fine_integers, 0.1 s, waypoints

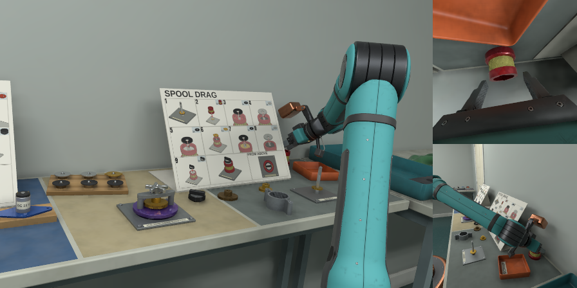R 845 -360 63, 71 31 -63, -40 92 0, 76. Camera -346 477 376, 88 -42 -22, -41 -91 10
84494,-36001,6270,-4582,22127,2233,7600

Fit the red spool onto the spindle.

84529,-35979,5094,-4532,22207,2244,7600
